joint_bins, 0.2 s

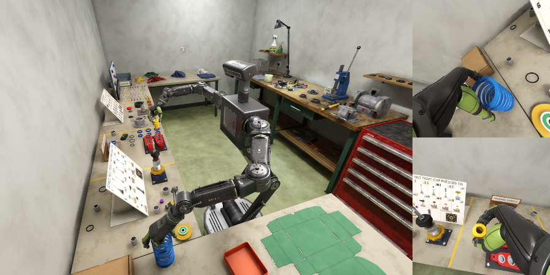R joints 109 84 -104 104 -84 48 -140, 496 -365 308, 9 49 -87, 98 -19 -1, 31, tips 15 22 124, 23 67 125, 7 68 125, -10 43 56, -22 42 51. L joints 80 59 -92 69 80 -42 14, 610 432 152, 0 0 -100, -100 2 0, 95, tips 15 8 124, 24 -102 126, 7 -103 125, -10 -40 64, -22 -39 58. Torso joints 460. Base. Camera 607 951 929, -30 -80 -51, -94 35 0

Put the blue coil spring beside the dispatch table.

128 128 128 128 128 128 128 44 128 128 128 128 128 128 128 128 128 128 128 128 128 128 128 130 128 129 128 129 124 127 253 128 128 128 128 128 128 128 128 128 128 128 129 128 128 128 128 128 128 128
